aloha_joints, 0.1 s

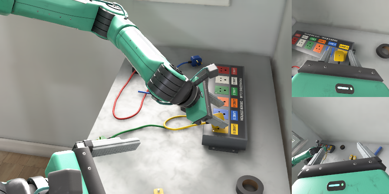R joints 22 34 9 127 -115 74 12, 586 -285 1136, 77 56 -30, 47 -82 -32, 110. L joints 62 27 -76 91 -164 85 62, 741 159 896, 71 29 -65, 12 -95 -29, 56. Torso joints 640. Camera 618 -589 1514, -8 79 -61, 100 10 -1
[1.084, 0.474, -1.325, 1.596, -2.864, 1.488, 1.084, 0.51, 0.391, 0.592, 0.155, 2.210, -2.011, 1.286, 0.214, 1.00, 0.640]

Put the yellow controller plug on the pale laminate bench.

[1.094, 0.489, -1.378, 1.588, -2.856, 1.454, 1.125, 0.51, 0.397, 0.594, 0.154, 2.209, -2.011, 1.289, 0.217, 1.00, 0.639]
